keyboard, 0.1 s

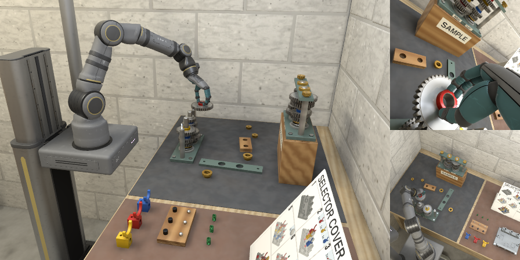R 29 457 1301, 0 100 0, 69 0 -72, 26, tips 12 19 104, 20 58 105, 5 58 105. Base. Camera 1478, 0 41 91, 100 0 0

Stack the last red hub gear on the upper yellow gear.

> a14 s15 e3 x15
